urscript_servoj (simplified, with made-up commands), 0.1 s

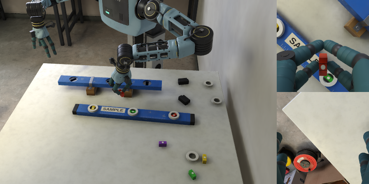R joints 56 57 -55 117 -104 103 140, 422 -229 158, 0 0 -100, -6 100 0, 112, tips 19 -66 131, 19 66 131, -19 66 131, -19 -66 131. L joints 30 86 -44 131 92 -73 33, 336 257 119, -4 -28 -96, -99 14 0, 0, tips 19 8 130, 19 -5 131, -19 -12 131, -19 13 131. Torso joints 640. Base. Camera 991 1037 929, -55 -55 -63, -71 71 0
right: servoj([0.9759, 0.9888, -0.9616, 2.0486, -1.8174, 1.7926, 2.4407])
right: rq_move(0)
right: set_thumb([0.019, -0.066, 0.131])
right: set_index([0.019, 0.066, 0.131])
right: set_middle([-0.019, 0.066, 0.131])
right: set_ring([-0.019, -0.066, 0.131])
left: servoj([0.5311, 1.4936, -0.7613, 2.2811, 1.6138, -1.2797, 0.5735])
left: rq_move(255)
left: set_thumb([0.019, 0.008, 0.130])
left: set_index([0.019, -0.005, 0.131])
left: set_middle([-0.019, -0.012, 0.131])
left: set_ring([-0.019, 0.013, 0.131])
set_torso([0.640])
set_base([0.000, 0.000, 0.0000])

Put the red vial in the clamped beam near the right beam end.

right: servoj([0.9754, 0.9897, -0.9612, 2.0483, -1.8165, 1.7918, 2.4398])
left: servoj([0.6659, 1.1109, -0.8194, 2.1656, 1.5111, -1.5869, 0.3529])
left: set_thumb([0.019, 0.006, 0.130])
left: set_index([0.019, -0.002, 0.129])
left: set_middle([-0.019, -0.007, 0.129])
left: set_ring([-0.019, 0.008, 0.129])
set_base([0.000, 0.000, -0.0001])
